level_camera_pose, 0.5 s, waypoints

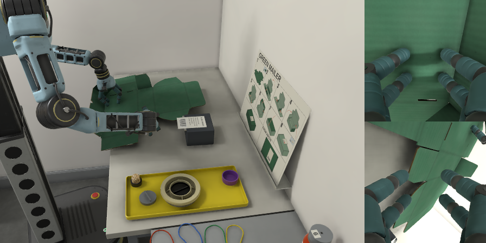R -149 760 1057, -10 57 81, -54 -72 44, 38, tips 19 -27 131, 19 27 131, -19 27 131, -19 -27 131. L -344 817 1308, 17 99 3, -97 17 -14, 36, tips 18 26 131, 19 -26 131, -19 -26 131, -19 26 131. Base. Camera 1615, -1 59 81, 100 1 0
R463690514490557581446428544038t500500500i500500500m500500500r500500500 L414704577517599503403517486036t500500500i500500500m500500500r500500500 B500500500

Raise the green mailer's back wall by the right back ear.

R465689511494552585453424544038t500500501i500501500m500501500r500499500 L413706577542591506410542487037i500501500
